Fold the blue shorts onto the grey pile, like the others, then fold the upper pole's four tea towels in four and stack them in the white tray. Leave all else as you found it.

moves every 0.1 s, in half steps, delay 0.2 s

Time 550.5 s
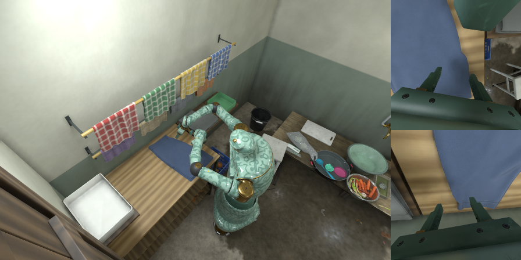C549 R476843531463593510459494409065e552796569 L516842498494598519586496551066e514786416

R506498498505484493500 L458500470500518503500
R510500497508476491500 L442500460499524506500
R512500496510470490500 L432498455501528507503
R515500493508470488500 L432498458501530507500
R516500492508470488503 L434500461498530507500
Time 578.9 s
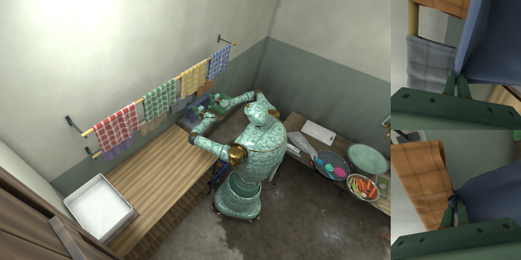C549 R536803619426507566505600495009e645786603 L500802577425507566505600495007e509787477

hold
hold
hold
R497502503501500502500 L496502501501500502500
R491508505503500503500 L489508506504500505500
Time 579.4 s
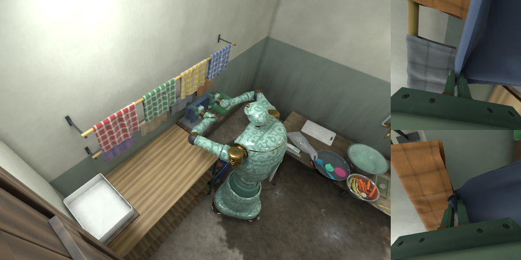C549 R536803619426507566505600495009e645786603 L500802577425507566505600495007e509787477

R485514510505500503500e482508497 L483514511507500505500
R480516514507500505500e479506496 L480514514507500505500
R477510516504500505500 L479510515
R477504516503500503500 L477502516503500503500
R475500517 L477498519503500503500
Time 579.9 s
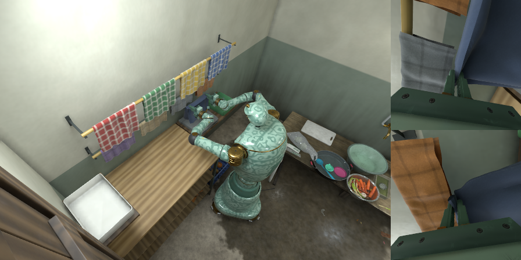C549 R532806622425503567502600499009e641788602 L496805580425502566502600499007e510788478

R477500519501500502500 L477500519
R475498520 L474500519501500502500
R475498520501500502500 L474498519e509488514
R474496519 L475496520
R475498520 L475496520501500502500
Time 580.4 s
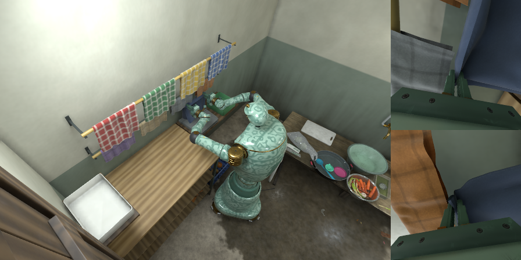C549 R525806627425501567501600500009e635788601 L488806585425501566501600500007e512787482

R480498516501500502500 L480498516
R486498511 L486498511
R494498505 L494496505
L500496500
hold
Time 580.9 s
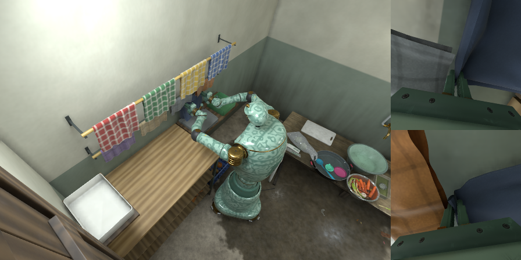C549 R520807632425500567500600500009e630788599 L483805590425500566500600500007e515786485

hold
hold
hold
hold
hold
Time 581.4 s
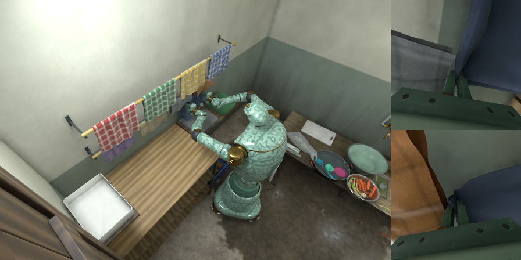C549 R520807632425500567500600500009e630788599 L483805590425500567500600500007e515786485

hold
hold
hold
R502496499
hold
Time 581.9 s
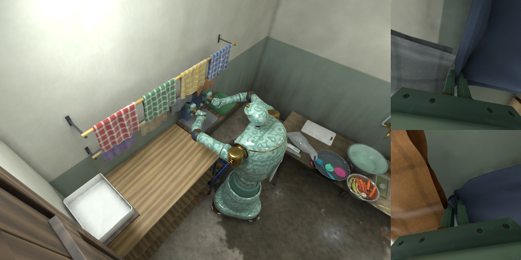C549 R520807632425500567500600500009e630788599 L483805590425500566500600500007e515786485

hold
R502498499
hold
hold
hold
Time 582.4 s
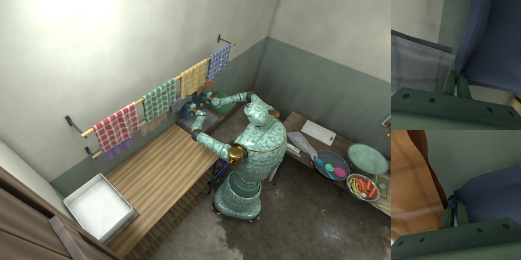C549 R520806632425500567500600500009e630788599 L483805590425500566500600500007e515786485

R509500492 L508502491
R516504485 L516506485
R524510478e518502506 L524510478
R528514474498500501500 L527516476
R528520474 L528524474500500500500e493512488
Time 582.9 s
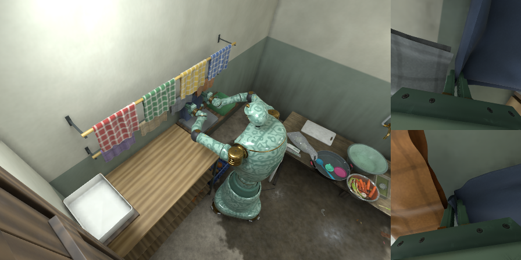C549 R522807630425500567500600500009e633789600 L485806588425500567500600500007e513788483

R528526477499500498500 L527526476499500498500e496510488
R526528479497500497500 L525526477499500498500
R525530477497500497500 L525528477497500497500
R525532477496500495500 L525532477496500495500
R525532477495500494500 L524532478495500494500
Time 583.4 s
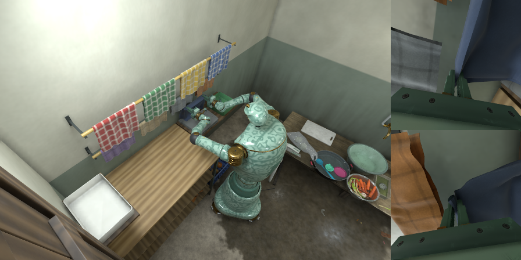C549 R529814624425503566502600498009e638792601 L492814582426502567502600499007e512792479

R525530477494500492500 L525532477492500494500
R524532478492500491500 L525530477491500492500
R525532480492500491500 L525532477492500491500
R525532477490500490500 L525532477492500491500
R525532477490500490500e510500502 L525534477491500489500e498510494
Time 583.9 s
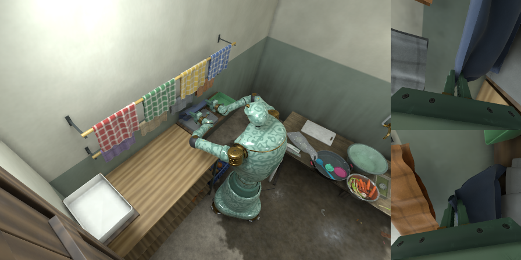C549 R536823618426512566509599492009e643795601 L499823576426511567509599492007e511797476

R524532478492500491500 L524532478490498490500
R525534480492500491500 L524532478491498492500
R526534479491500489500 L526532479492500491500
R525532477491500489500 L525534477491500489500
R524532478492500491500 L524534478491500489500
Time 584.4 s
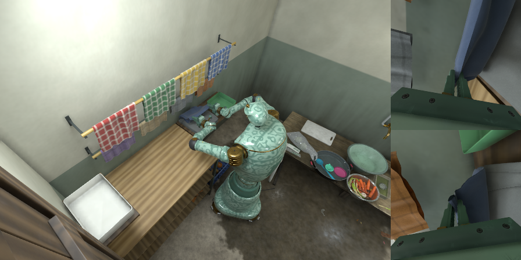C549 R542833612427524564518597484009e646796601 L505832570427523565517597484007e511801474

R525534480492502491500 L524534478492500491500
R525534477491500489500 L525532477491500492500e503510495
R525534477490500490500 L525534477490500490500e502510496
R525532477491500492500 L525534477491500489500e503514495
R525532477492500491500 L525534477492500491500e504516492
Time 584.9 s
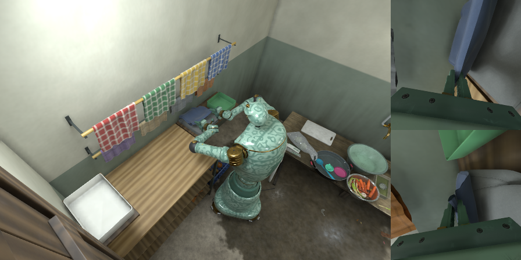C549 R549842606430536562527593477009e649799601 L512841564430535563526594477007e512805472

R525532477491500489500 L525530477492500491500
R527534476491500489500 L527532476490498490500
R525530477492500491500 L525530477491498492500
R520524484494500492500 L522524482494500492500
R514516489496500495500e501498502 L514516486496500495500
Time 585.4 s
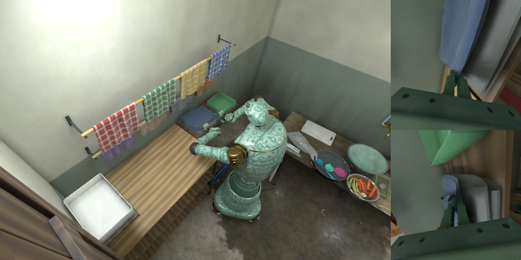C549 R555851600434546559535589469009e651801600 L518851558434546559534589469007e513810470

R508508494497500497500 L506508492497500497500
hold
hold
hold
R502498496497500500510 L505498496497500497510
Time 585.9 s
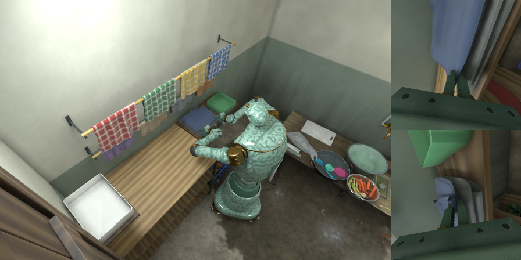C549 R558855598435550557538586467009e651801600 L521854556435550558537587467007e513811469

R504496492496500498519 L509498492496500495520
R511492488497500497500 L516494487496500495500
R517490483497500497504 L522494479495500497506
R522486479 L524488478
R524484478 L524486478499500498503e499502496
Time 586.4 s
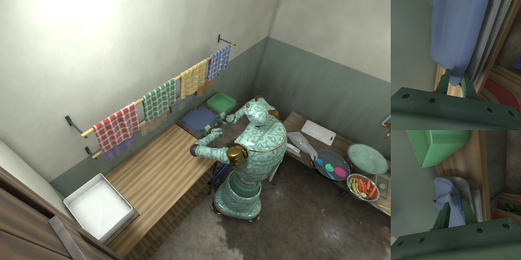C549 R560853596436553556539585465032e653800600 L523852554437553557539585465031e513812469

R525482480499502498500 L524482478497500497500
R523482481497500497505 L522482479497500497500
R519482482497500497500 L520480484497500497500
R514478486497500497500 L516478487497500497504
R511476491496500495500 L512476490497500497500
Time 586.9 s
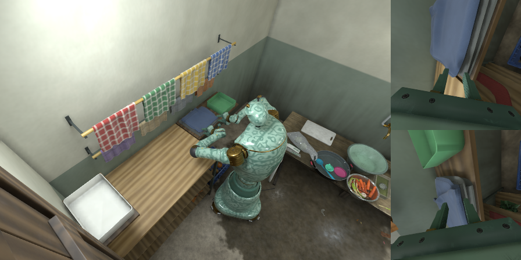C549 R566849590437555555541583463037e657799601 L529848549438555556541583463034e513813467

R509476492496500495503 L509474492496500495500
R508472494496500495500 L508474494496500495500
R508470494496500495500 L506472495496500495504
R506470495496500495500 L505468493495498497500
R503468495496500495504e494476505 L505466496495498497500
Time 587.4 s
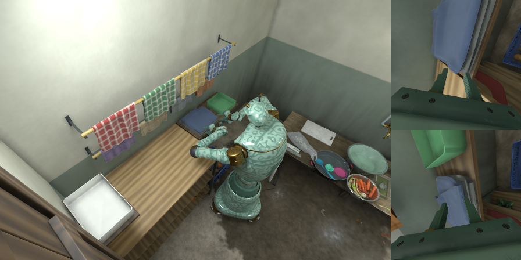C549 R569842588440560553544580460040e658795602 L532841546441560554545580460042e513812467

R505466496496500495500 L505466496496500495500e495486509
R505466496496500495500 L503464497497500497503e494482508
R503470497 L502470499497500497500
R502478499499500498500 L502478499
R500488500
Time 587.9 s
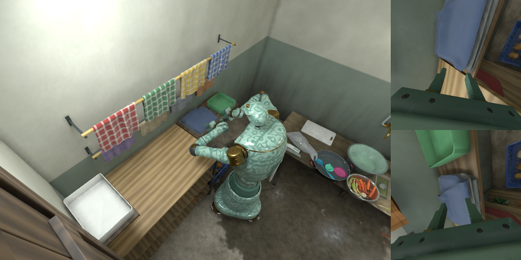C549 R570833587442563551547577457044e658789603 L533833546443564552548577457045e512809469

L500496500
hold
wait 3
R499500498
R499502498
hold
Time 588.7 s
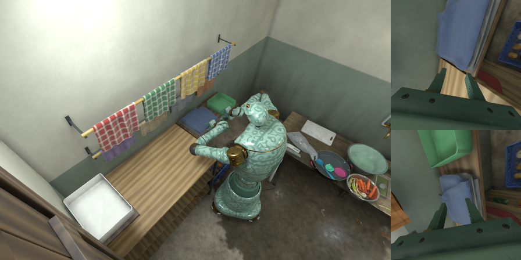C549 R569832587442564551547577457044e658789603 L533831546443564551548577457045e512809470

hold
hold
R500496500
R500492500 L500492500
R502484499e503498495 L502484499e506494495
R502476499e506494492 L502478499e511486491
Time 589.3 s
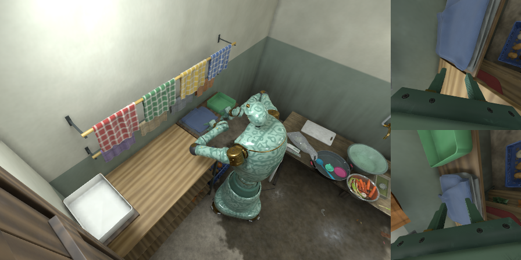C549 R569832588442564551547577457044e658788603 L533831546443564551548577457045e512808470

R502470499e507484489 L503470497e511476491
R502466499e505478491 L500466497e511472491
R500460500e505472491 L500460500e511466491
R502454499e505468491 L500454500e511462491
R500448497e505464491 L502448499e511460494
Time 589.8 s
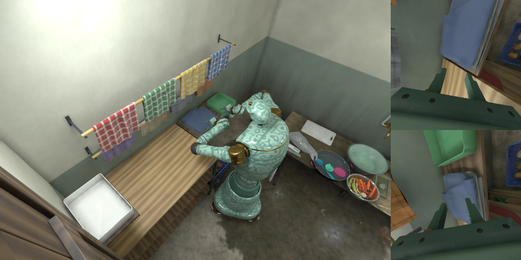C549 R569822588442564551547577457044e660784601 L533821546443564551548577457045e515802468

R500452497e505464491 L502452499e509460492
R500456500e505464491 L502456499e509460492
R500460500e505464491 L500458500e509460492
R502458499e504464492 L500460500e508458491
R502458499e504462492 L502460499e506458492
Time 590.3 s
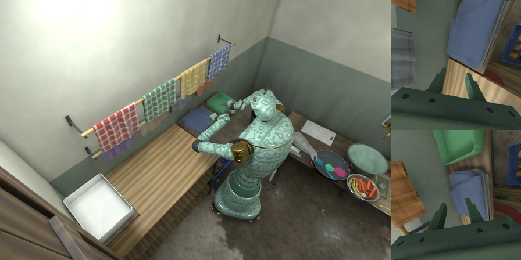C549 R569811587442564551548577457044e661774598 L533810546443564551548577457045e517791466

R502458499e504464492 L502458499e508460494
R500460500e504464492 L500460500e508460494
R500460500e502462493 L500460500e508460494
R500460500e502464493 L502460499e508460494
R500456500e502462493 L502456499e508460494
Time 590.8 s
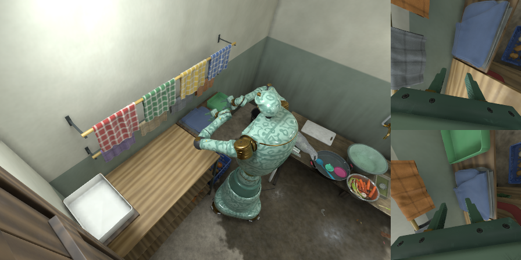C549 R569800587442564551547577457044e663764597 L533799546443564551548577457045e519780464

R502458499e502462493 L502458499e506460495
R502460499e503464495 L500460500e506462495
R500460500e502464493 L500460500e506462495
R500460500e501464494 L500460500e506460495
R500460497e501464494 L502460499e506460495
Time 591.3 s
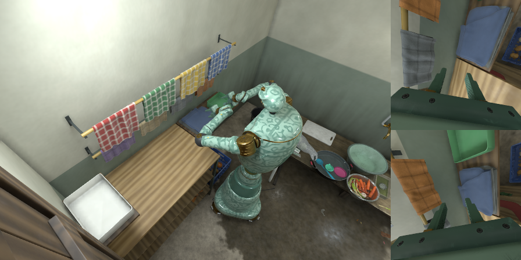C549 R569789588442564551547577457044e664754595 L533788546443564551548577457045e521769463

R500458497e501462494 L502458499e506460495
R500456500e502462496 L500456500e506460495
R500458500e502462496 L499458498e505462496
R502460499e502464496 L502460499e505464496
R502462499e502466496 L502462499e505464496
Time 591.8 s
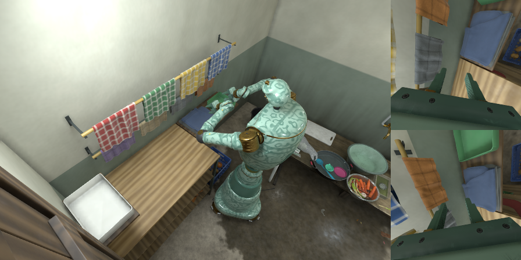C549 R569778587442564551547577457044e664743594 L533777546443564551548577457045e523759461

R500462500e502466496 L500462500e505464496
R500462500e502466496 L500462500e505464496
R500458500e502464496 L500458500e506464498
R502460499e502464496 L502458499e506464498
R502458499e500462497 L502458499e506464498
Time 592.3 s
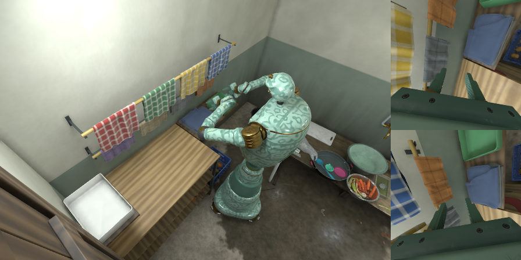C549 R569767588442564551547577457044e665734592 L533766546443564551548577457045e524749461

R502458499e500464497 L500460500e506464498
R500458500e500464497 L500458500e506462498
R500460500e500464497 L500460500e505462496
R500458500e500464497 L500458497e505464496
R499458498e500464497 L500458497e506466498
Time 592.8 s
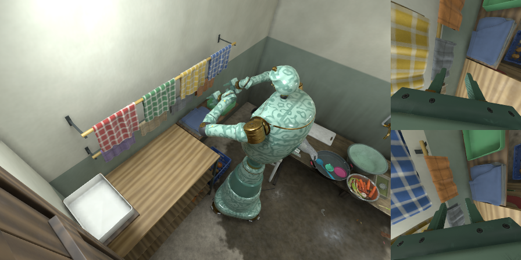C549 R569756588442564551548577457044e665724592 L533755546443564551548577457045e525739460

R500458497e500464497 L500458500e506466498
R502458499e500466497 L500458500e506466498
R500458500e500466497 L502458499e507466499
R500458500e500466497 L502458499e507468499
R502460499e500468497 L500460500e507470499
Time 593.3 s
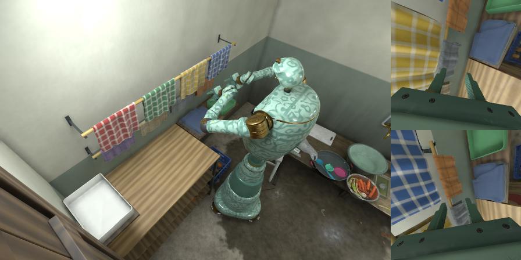C549 R569745587442564551548577457044e666714591 L533744546443564551548577457045e527730460

R502466499e502472496 L500466500e509472498
R500472500e501474494 L502472499e509474495
R500478500e501482494 L502478499e509484495
R502486499e500494497 L500486500e509496498
Re500502497 Le507504499
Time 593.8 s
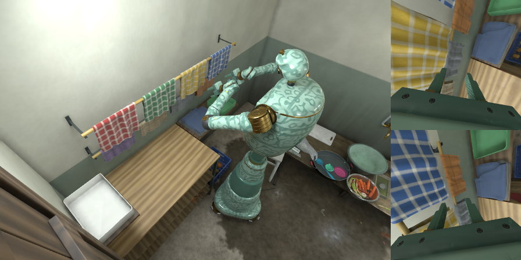C549 R569737588442564551548577457044e666707590 L533736545443564551548577457045e529723459

hold
hold
hold
Le484478503
Le465448505
Le459428507
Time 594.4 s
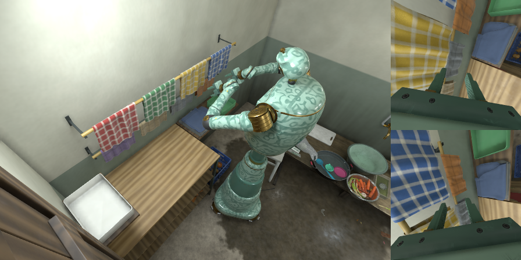C549 R569736588442564551548577457044e666708589 L533735546443564551548577457045e529722459

Le461420509
Le468418511
L500498497e475416513
L500498497e481414515
Le488414517
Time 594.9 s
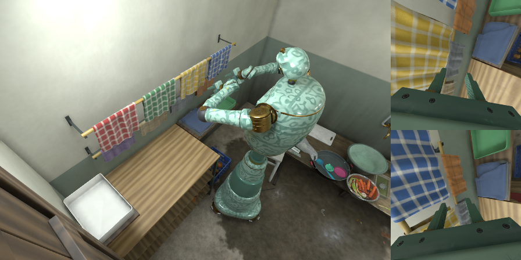C549 R569736588442564551548577457044e666707589 L533735546443564551547577458045e519701461

L499498498499500498500e495426517
hold
hold
hold
hold
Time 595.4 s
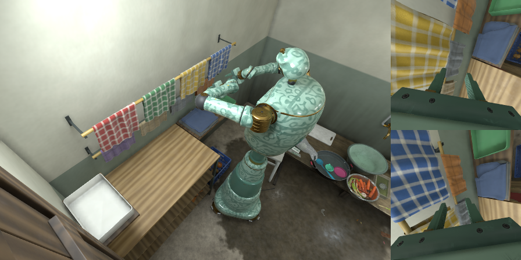C549 R569736588442564551548577457044e666708589 L533735546443564551548577457045e518687464

B500498499
B502491493
B505479484
B508467476
B510458470
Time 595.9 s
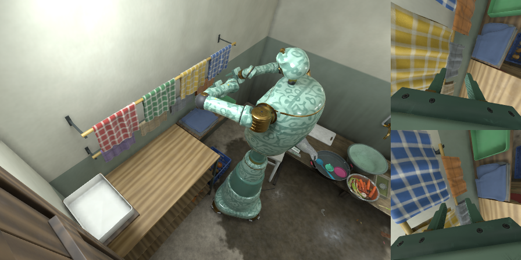C549 R575736593444564553546577456044e671708592 L537735553445564553547577456045e520687471

B511456468
B510459470
B508467476
B505479485
R494496489
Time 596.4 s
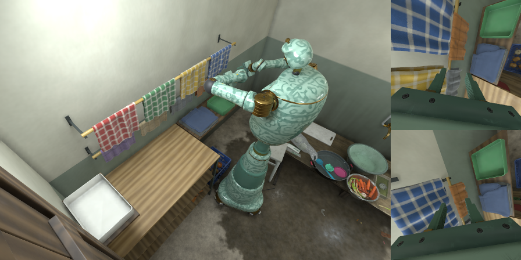C549 R599736618449564558541577451044e695708606 L558735581450564558542576451045e532687501

hold
hold
hold
hold
hold
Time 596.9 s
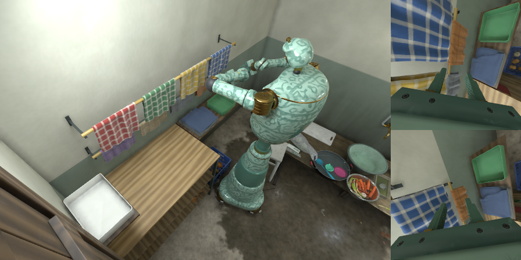C549 R601736619450564559541577451044e697708607 L559735582451564559542577451045e533687504

hold
hold
hold
hold
R504480505499498498503 L505478503499498498500
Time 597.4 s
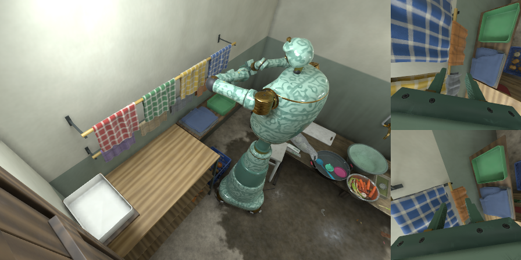C549 R601736619450564559541577451044e697708607 L559735582451564559542577451045e533687504

R505456506496496498500 L505456506496496498503
R503434510493494495500 L505436509492494496500
R500422516492492494500 L503424513491492495500
R495418519492492494500 L500420516492490494500
R492420522491490495503 L498420517492490494500
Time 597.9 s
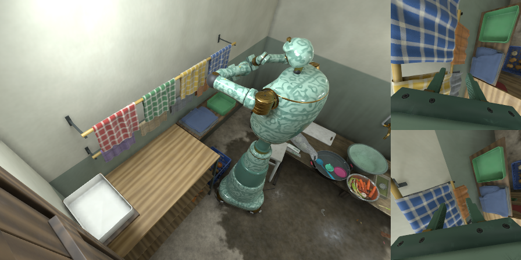C549 R601721622450569553546573450047e697700610 L560720585450569553547572449048e535679507

R488426523489490493500 L497424518491492495500
R486428524491492492500 L492426519491492495503
R480428526491494489500 L489428522490494490500
R476426530490496488500 L485428525490496488500
R467428535490498485500 L477428532490496485500
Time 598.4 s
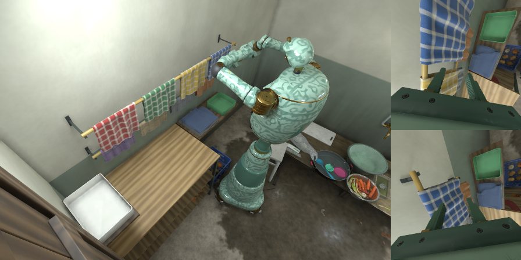C549 R598703628451576543555565447050e691688613 L558702590451576543555565447051e540665510

R460432540490498485503 L471434537490498485500
R456448544490498485500 L466450541490498485500
R454466548490498485500 L463466543491498486500
R451490550490500488500 L460490543490498488500
R450508549492500491500 L460508543491500489500
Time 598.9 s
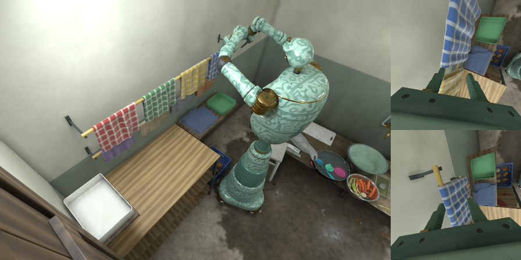C549 R587688639462587533565550442053e671674611 L550687600462586534564550442051e548660516

R458518540496500493500 L465518536494500492500
R470518530498502494500 L473520524497500497500
R486512514 L486512511500500500500
R497504503
hold
